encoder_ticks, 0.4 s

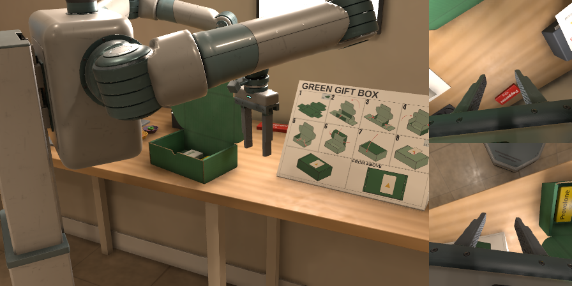R joints 102 10 -110 112 -88 69 -90, 487 34 132, 4 0 -100, -17 99 0, 68. L joints 107 59 -116 103 90 -71 48, 618 405 163, 14 1 -99, -9 100 0, 68. Torso joints 778. Base. Camera -141 -1012 633, 40 84 -37, 90 -44 -3
3208,2165,793,3322,1049,2833,1020,68,3270,2719,724,3219,3071,1235,2598,68,778,0,0,2048

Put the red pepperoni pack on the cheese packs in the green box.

3207,2168,792,3320,1049,2833,1016,68,3269,2715,725,3216,3072,1236,2598,68,778,0,1,2047
